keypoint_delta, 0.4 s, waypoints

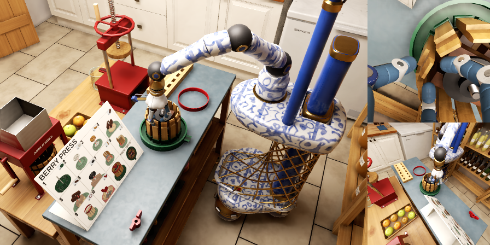R -106 1001 930, -6 99 -8, 42 10 90, 32, tips 0 -25 147, 20 12 146, -20 12 146. Base. Camera 1164, 1 74 67, 100 -1 0

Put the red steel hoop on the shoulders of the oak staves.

R522443530491501457520502560t500472500i526515500m474515500 B500500500
